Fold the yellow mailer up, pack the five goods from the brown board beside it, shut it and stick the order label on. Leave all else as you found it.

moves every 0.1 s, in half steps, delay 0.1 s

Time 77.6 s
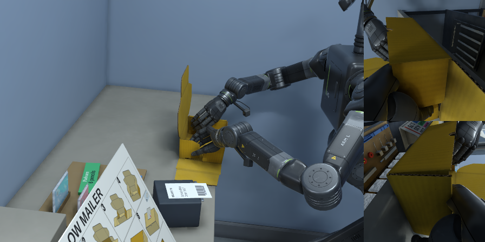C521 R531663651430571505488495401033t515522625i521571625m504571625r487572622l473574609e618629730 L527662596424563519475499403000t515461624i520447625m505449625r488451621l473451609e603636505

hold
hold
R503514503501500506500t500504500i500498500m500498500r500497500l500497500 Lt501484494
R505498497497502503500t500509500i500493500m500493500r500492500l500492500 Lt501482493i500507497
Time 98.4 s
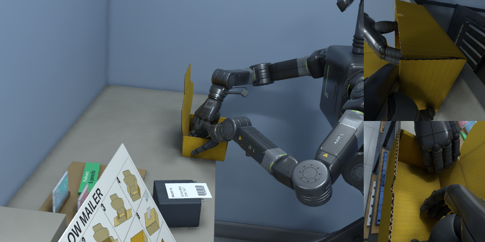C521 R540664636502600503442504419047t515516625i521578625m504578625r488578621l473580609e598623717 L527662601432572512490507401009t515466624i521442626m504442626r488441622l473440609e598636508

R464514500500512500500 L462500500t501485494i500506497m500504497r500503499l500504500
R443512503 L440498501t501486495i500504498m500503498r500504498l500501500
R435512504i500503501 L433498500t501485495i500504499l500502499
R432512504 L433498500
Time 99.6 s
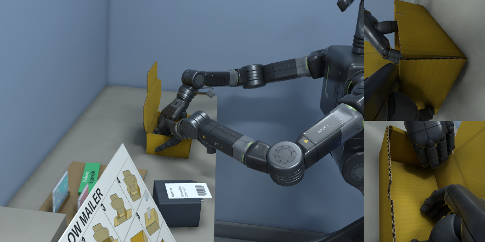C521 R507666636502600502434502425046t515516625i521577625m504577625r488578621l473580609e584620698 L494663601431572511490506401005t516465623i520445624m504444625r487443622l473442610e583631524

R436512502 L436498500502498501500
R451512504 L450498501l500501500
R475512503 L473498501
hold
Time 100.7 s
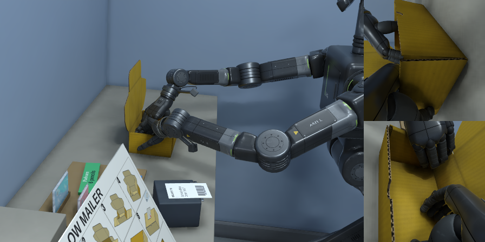C521 R493666636501600501435502424047t515516625i521578625m504579625r488578621l473580609e578616684 L481663601431572511491506401006t515465624i521445625m504444626r487443622l472442609e577628535

Li500503499
Lt501486495l501501500
Rm500501501
R505506504 Lt500490497i500502499m500502499r501503499
R507484503503502497500e498484506 Lt500497499i500501500m500501500r500501500l500501500
R510456503t500501500i500502501 L503496500t500501500i500499500m500499500r500499500l499500500
R512430507500500500500i500498500m500498500 Lt500501500i500499500m500498500r500499500l499499500
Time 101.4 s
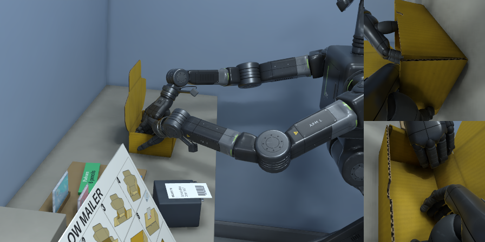C521 R494665636502600502434503425049t515516625i521580625m504580626r488578621l473580609e578615685 L481663601431572511491507401006t515465624i521444625m504444626r488443622l473442609e577628534

R516424513497494503500m500497500l500499500 Lt500502500i500498500m500497500r500498500l500498500
R519426521496490505500t500504499m500498499 Lt500502500i500497500m500497500r500497500l500497500
R520430524493488505500t501509498i500497499m500497499r500499500 L507492501501500498500
R520434526493488505500t500502500i500499500m500499500l499499500 L523462498499502494500t500507500i500492500m500491500r500491499l500490500
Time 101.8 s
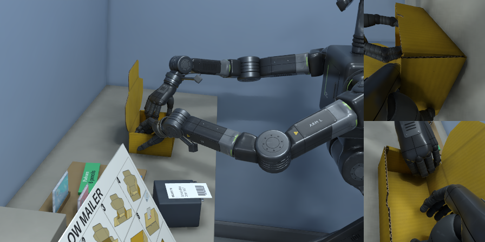C521 R496651638500600501436501423045t515517625i521578625m504577626r488578621l473580609e579610692 L481662601431571511491507401011t515467624i521442625m504441626r487441622l473440609e577628534

R523436529492488504500t500498500i500498500m500499500r500498500 L541426494499502489500t500503500i500496500m500496500r500496500l500495500
R529442537493490502500 L546402491498498480500t500507500i500492500m500492499r500492500l500492500
R534450543494496501500 L544400487499490473500t500503500i500497500m500498499r500498500l500497500e487442469
R538462551493500499500 L534402481500480469500t500508501i500492501m500493500r500493500l500492500
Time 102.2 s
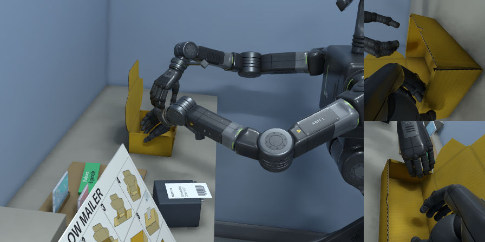C521 R500639644497600496443495418042t515519624i521576625m504576625r488576621l472579609e581608700 L487651600436576511491507401022t515472624i521436625m504435625r487434622l473433609e577623528

R541472554494504498500l500499500 L525412472502472466500t500503500i500497500m500498500r500498500l500497500
R542478557494506498500t500505500i500498500m500499500e536500560 L516436467506464464500t500507500i500492500m500493500r500493500l500493500
R543480555494506498500t500500501i500501500m499500500e539498557 L510458462510456465500t500501500i500498500m500498500r500498500l500499500
R543482558494506498500t500504500i500498500m500499500 L506474458513452464500t500506500i500494500m500494500r500494500l500494500
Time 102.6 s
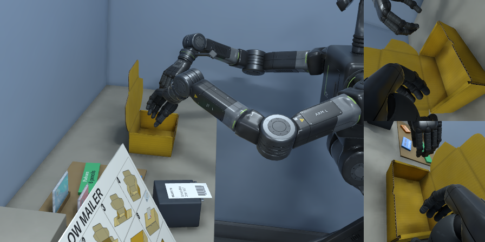C521 R508633654497600492441492420042t515519624i521575625m504576625r488576621l472578609e588608712 L493634594454589502511508401034t515478624i521429625m504429625r487429622l473426610e574612524

R543480558494504498500t500499500i500500501 L504476454512452466500t500502500i500498500m500498500r500497500l500498500
R543482558493504497500t500499500i500499500 L501480452512454466500t500502500i500497500m500497500l500497500
R543480558494506498500 L496482451512454466500i500499500
R544482556494506498500 L493486451512454466500
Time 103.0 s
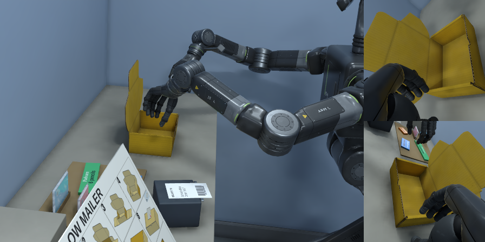C521 R516629666498599488438489422039t515520624i521575626m504575625r488576621l472578609e597609723 L494630585477597499545510411043t515482624i521425625m504425625r487424622l473422610e575608521

R544482556494506498500r500499500l500499500 L487492449512452469500t500499500r500501500l500501500
R543482558494506498500 L473500432514450480500t500494499i500502500m500501500
R542480557494506498500 L457508416512450494500t500498500m500502500r500502500
R544480556494504498500 L445516409513450503500t500497500m500501500l500501500
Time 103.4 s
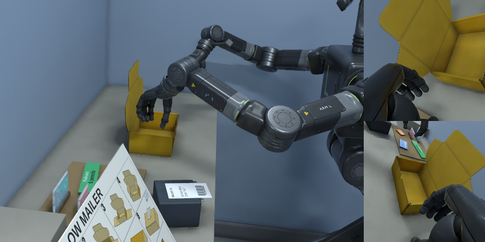C521 R525626677499599484434487426040t515519625i521574625m504575625r488575621l472577609e607608732 L492629575496600504573505431042t515481624i521424625m504424625r487424622l473422610e575605520

R543482555494504498500t500501500 L440520413511452506500t500493499i500504500m500502500r500502500l500502500e504502488
R543482555494506498500m500499500e550484533 L437524416511454506500t500499500i500501500m500500501e500500497
R543482558494506498500 L434524416511452506500t500495499i500503500m500502500r500502500l500502500
R543480558494506498500 L437524418511454506500t500503501i500500501m500502500
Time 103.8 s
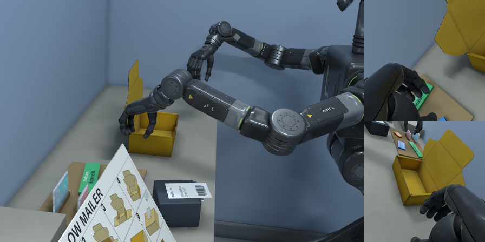C521 R533623689499598480432484429040t515519625i521574625m504575625r488575621l472577609e617607739 L479633557492599510591511460034t515475624i521428625m504426625r487426622l473424610e576606517

R541482554494504498500 L441524424509456505500i500501500
R528488533497502497500 L462514451506472502500i500499500
L485504480
R503498500 L498498496500498503500
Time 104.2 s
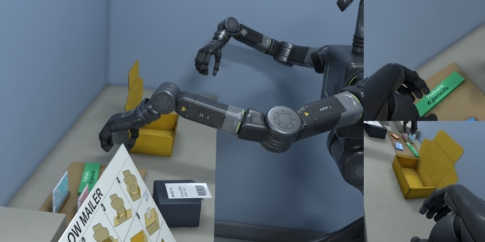C521 R541619699499597476429483432039t515520625i521574625m504574625r488575621l472577609e627604744 L468638543487598514598515488035t515478625i521429625m504427625r487428622l473425610e574605521

L501498498
L503498500499500502500
hold
hold
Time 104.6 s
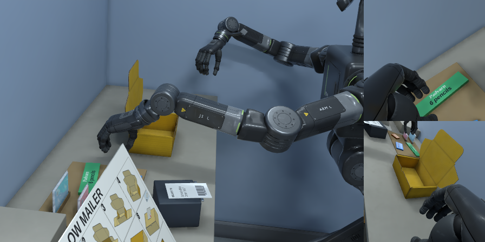C521 R541619699500597476429483431039t515520625i521574625m504574625r488575621l472577609e627604744 L467638543486598514598516489036t515478625i521428625m504428625r487428622l473425610e574606520

B503503500
B510511500
B520522500
B529532500
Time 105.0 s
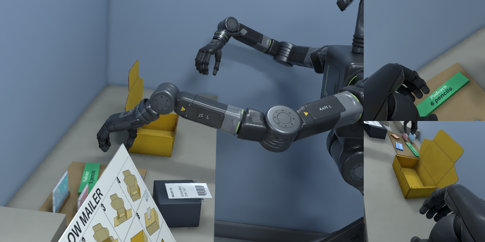C521 R540619698499597476429483432039t515520625i521574625m504574625r488575621l472577609e625604742 L467637542486598513598516489036t515478625i521428625m504428625r487428622l473425610e573606519

B536540500
B539543500
B539543501
B534538501
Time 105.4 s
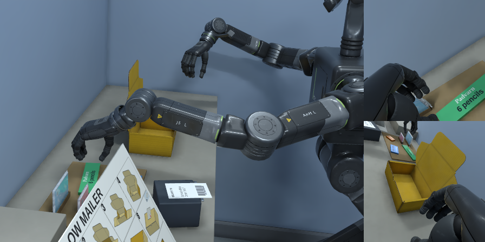C521 R524619682500597476429483431039t515520625i521574625m504574625r488575621l472577609e609604727 L450638526486598514598516489036t515478625i521428625m504428625r487428622l473425610e557606504

L506490505 B527530500
B517519500
B507507500
hold
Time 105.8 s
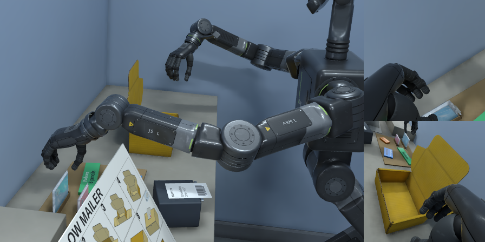C521 R510619669500597477429484431039t515520625i521574625m504574625r488575621l472577609e598603715 L437638513486598514598515489036t515478625i521428625m504428625r487428622l473425610e545606491

hold
hold
hold
R495498493500500500500
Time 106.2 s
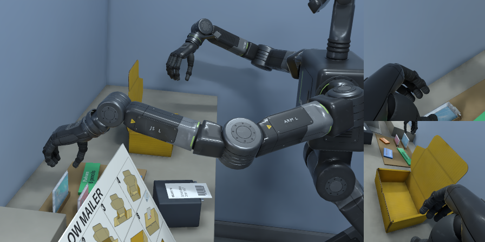C521 R512619671500597476429483431039t515520625i521574625m504574625r488575621l472577609e597604715 L438637515486598513598516489036t515478625i521428625m504428625r487428622l473425610e545606492

hold
hold
hold
hold
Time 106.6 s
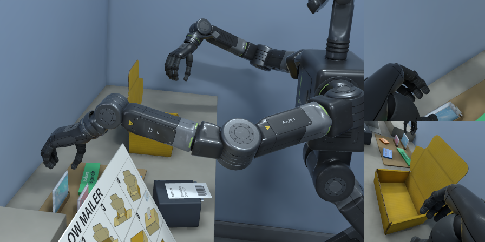C521 R510619670500597476429483431039t515520625i521574625m504574625r488575621l472577609e597604715 L437638514486598514598516489036t515478625i521428625m504428625r487428622l473425610e544605492

hold
hold
Lt500505501i500495502m500498501r500501499
Lt500515502i501487502m500489502r501515492l500506499
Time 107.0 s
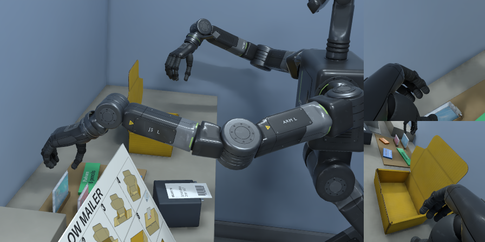C521 R511619670500597476429483431039t515520625i521574625m504574625r488575621l472577609e597604715 L438638514486598514598516489036t515478625i521428625m504428625r487428622l473425610e544606492

Lt500526500i502475500m501477501r502530473l504526488
Lt500528498i502475498m502471499r502530454l506535470
Lt500521497m502477499r502518457l505528456
Li501492498m501487498r501503472
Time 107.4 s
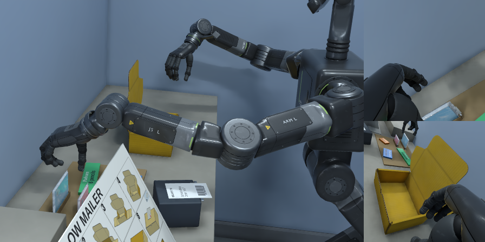C521 R511619670500597476429483431039t515520625i521574625m504574625r488575621l472577609e597604715 L438638514486598514598516489081t515501626i522404627m505407627r489457596l477450598e544606492

Li501495499l501502482
Lr500499496
Lr500500498l501500498
Ll500500498
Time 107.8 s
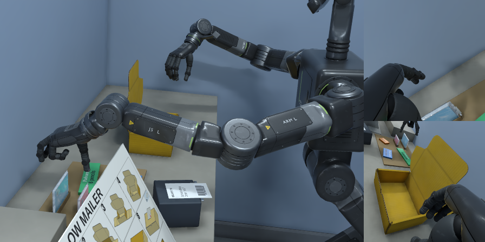C521 R511619670500597476429483431039t515520625i521574625m504574625r488575621l472577609e597604715 L438638514486598514598516489096t515512623i524394624m506394625r490460568l479462564e544606492

Ll500500498
hold
Ll500500499
Ll500499499
hold
Ll500499499
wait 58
L501498496t500495501i500501500m500502500
L499498492497498500500t500489501i500507500m500508500
L499496489t500484501i500511500m500513500
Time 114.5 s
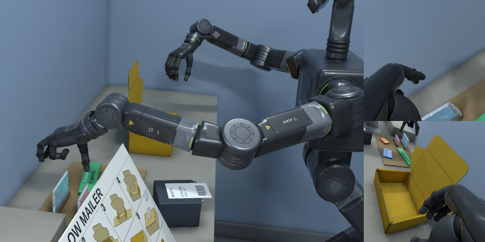C521 R511619670500597476429483431039t515520625i521574625m504574625r488575621l472577609e597604715 L438638514486598514598516489096t515511623i524396625m506394625r490460566l479461560e544605492

L499498489497496500500t500486500m500513500
L500500490497496500500t500487500i500510499m500513500
L499502492t500487500i500512500m500512500
L499504492496498502500t500485500i500513500m500512500
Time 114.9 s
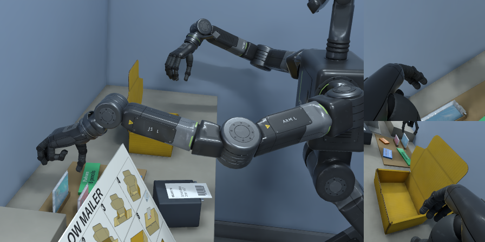C521 R511619670500597476429483431039t515520625i521574625m504574625r488575621l472577609e597604715 L437638512486598511598515491070t515494624i524408625m506409625r490460566l479461560e544605492

L498512490i500513500m500512500
L501540493497498500500t500497500i500511500m500511500
L501566496t500499500i500505500m500505500
L503568497t500498500i500503500m500504500
